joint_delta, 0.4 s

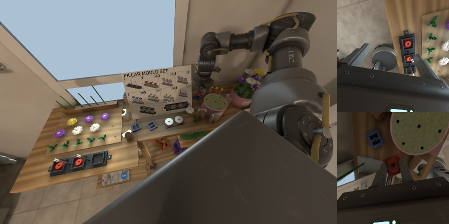R joints 112 65 -124 112 -80 -5 43, 432 -503 155, 2 -18 -98, -100 -4 -2, 31. L joints 120 55 -130 106 -72 12 -1, 481 440 203, 0 0 -100, 68 -74 0, 110. Torso joints 814. Base. Head -34 54. Camera 111 -41 650, 49 -33 -81, -56 -83 0

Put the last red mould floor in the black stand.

R449388535648539488575490 L499500500499501500499500 B500500500
